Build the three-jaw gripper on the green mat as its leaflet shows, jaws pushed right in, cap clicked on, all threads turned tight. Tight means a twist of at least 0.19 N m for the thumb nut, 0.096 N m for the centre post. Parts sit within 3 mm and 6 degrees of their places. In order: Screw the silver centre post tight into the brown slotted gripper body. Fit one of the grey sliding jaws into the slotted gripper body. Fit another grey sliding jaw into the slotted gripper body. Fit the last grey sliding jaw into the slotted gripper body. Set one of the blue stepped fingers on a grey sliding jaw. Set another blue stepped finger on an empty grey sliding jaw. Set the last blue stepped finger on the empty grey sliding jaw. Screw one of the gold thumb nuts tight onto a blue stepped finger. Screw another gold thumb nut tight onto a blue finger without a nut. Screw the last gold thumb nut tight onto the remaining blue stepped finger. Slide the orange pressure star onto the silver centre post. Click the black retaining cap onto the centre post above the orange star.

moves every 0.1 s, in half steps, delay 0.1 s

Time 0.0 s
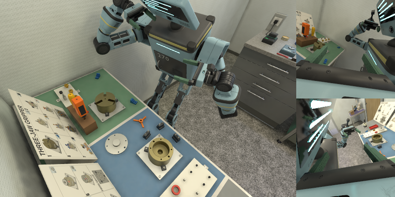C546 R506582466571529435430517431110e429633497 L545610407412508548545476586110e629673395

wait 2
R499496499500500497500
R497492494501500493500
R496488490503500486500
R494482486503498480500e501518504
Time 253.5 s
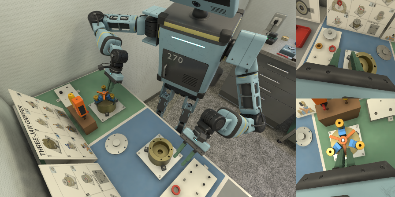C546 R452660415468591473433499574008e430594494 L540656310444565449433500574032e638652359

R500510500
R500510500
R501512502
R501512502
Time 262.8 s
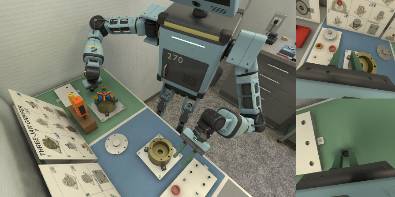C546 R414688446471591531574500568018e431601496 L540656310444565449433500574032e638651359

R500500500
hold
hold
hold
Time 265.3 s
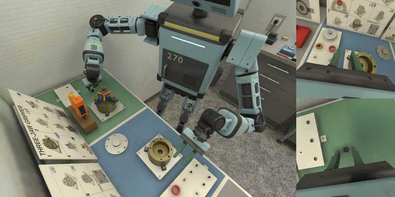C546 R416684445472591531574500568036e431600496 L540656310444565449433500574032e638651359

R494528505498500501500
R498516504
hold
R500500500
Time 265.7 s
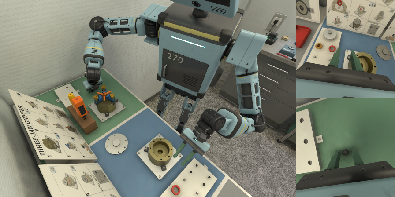C546 R415689446471591531574500567036e431602496 L540656310444565449433500574032e638651359

R499498498500500500464
hold
R500500500
hold
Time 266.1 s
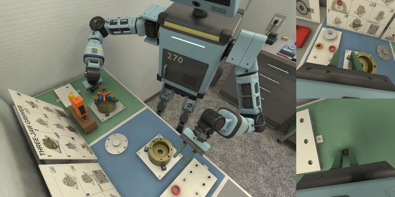C546 R415689445471591531574500567018e431602495 L540656310444565449433500574032e638651359

hold
hold
R502480499500498500500
R502456496500496500500
R508426488500488500500
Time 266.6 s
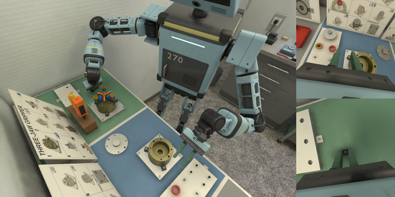C546 R415688446471591531573500568018e432602496 L540656310444565449433500574032e638652359

R517410480502476499500
R526402466502458499500e500468513
R537404451503440500500
R547414438501428502500
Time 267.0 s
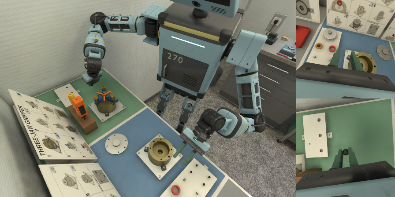C546 R419667440465591523555500584018e432595500 L540656310444565449433500574032e638651359

R553426430500418500500
R558442426500412500500
R562456425500408500500
R562472425500412500500
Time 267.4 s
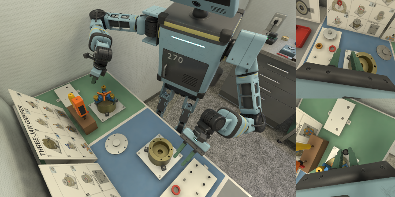C546 R431652425457590498495500600018e431592498 L540656310444565449433500574032e638651359

R561484429502418499500e495490478
R551498442500430500500e498492478
R541508456500444500500
R525514474500466500500
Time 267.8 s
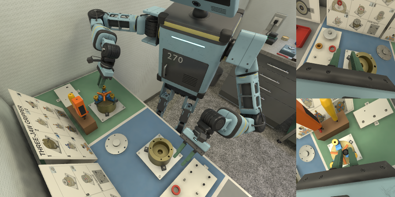C546 R442649412464591478446499584018e430591494 L540656310444565449433500574032e638651359

R513514487499482498500
R506510495
R502504499500498500500
hold
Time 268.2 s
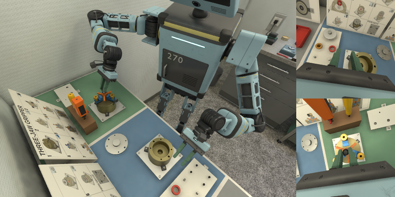C546 R446652409469591472432500574018e430591493 L540656310444565449433500574032e638651359

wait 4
R498502501
R498506501
R498510501
R498510501
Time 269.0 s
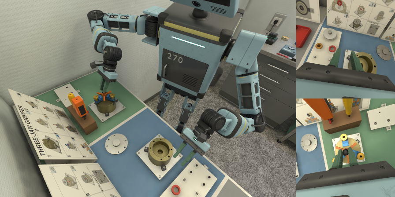C546 R446653409469591472432500574018e430592493 L540656310444565449433500574032e638651359

R500510503499500498500
R501510502
R500510500
R500510500
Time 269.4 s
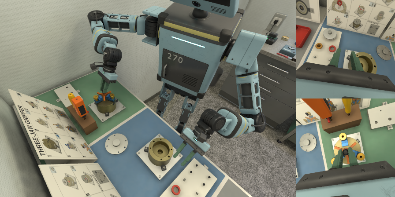C546 R446655409469591471432501574018e430592493 L540656310444565449433500574032e638651359

R500510500
R500512500
R500510500
R500510500
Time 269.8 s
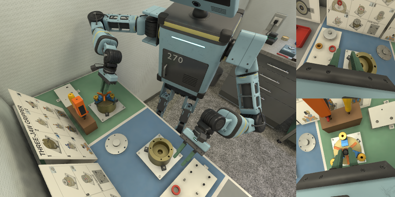C546 R446657409469591471432501574018e430593493 L540656310444565449433500574032e638651359

R500514500
R500518500
R498518501
R499502498500500500500
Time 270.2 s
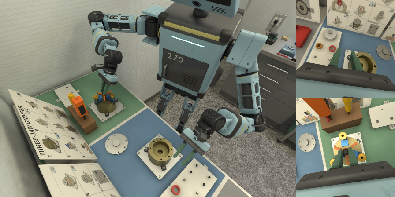C546 R446657409469590471432501574018e430593493 L540656310444565449433500574032e638651360

R500502500502500499500
hold
hold
hold
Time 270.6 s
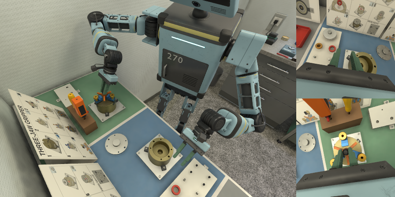C546 R446657409469590471432501574018e430594493 L540656310444565449433500574032e638652359

hold
R500502500502500499510
R498502501502500499509
R500500500
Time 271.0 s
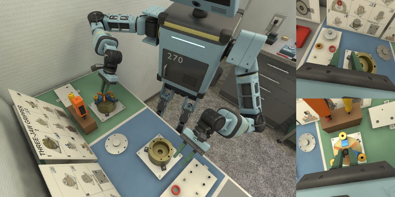C546 R446657409469591471432501574025e430594493 L540656310444565449433500574032e638651359

hold
R500496500
R499470498
R497432497500500500540
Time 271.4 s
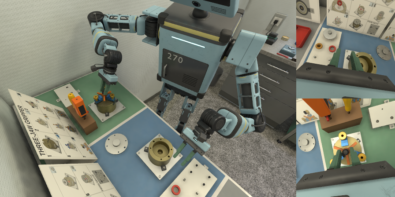C546 R446657409469591471432501574027e430593493 L540656310444565449433500574032e638651359

R491408489500500500540
R482400478500500500540
R467414463500500500529
R455432452
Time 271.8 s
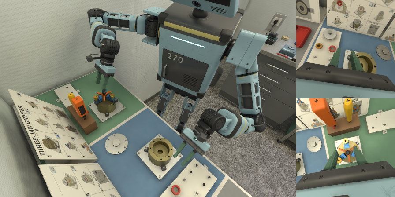C546 R443640407469591471432501574055e430588493 L540655310444564449433500574032e638651359

R465462461
R486484483
hold
hold
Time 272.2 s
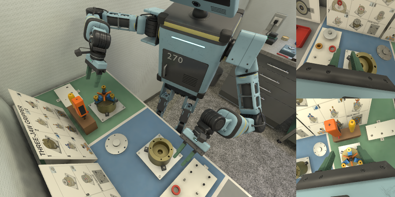C546 R437630399469591471432500573070e430585488 L540656310444565449433500574032e638651359

hold
hold
hold
hold
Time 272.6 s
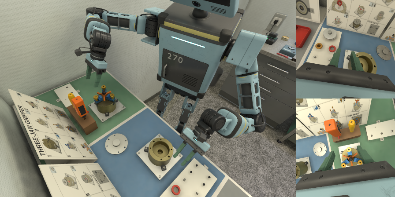C546 R437630399469591471432500574070e430585488 L540656310444565449433500574032e638651359

hold
hold
hold
hold
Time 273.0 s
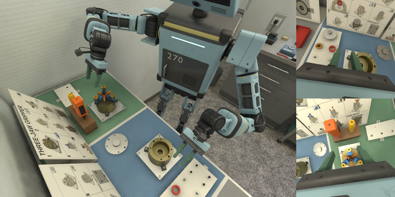C546 R437630399469591471432500574070e430585488 L540656310444565449433500574032e638651359

hold
hold
hold
hold
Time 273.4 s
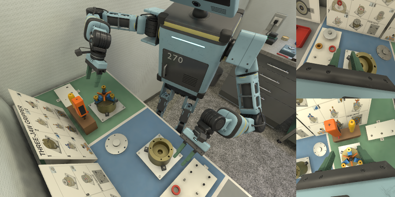C546 R437630399469591471432500574070e430585488 L540656310444565449433500574032e638651359

done
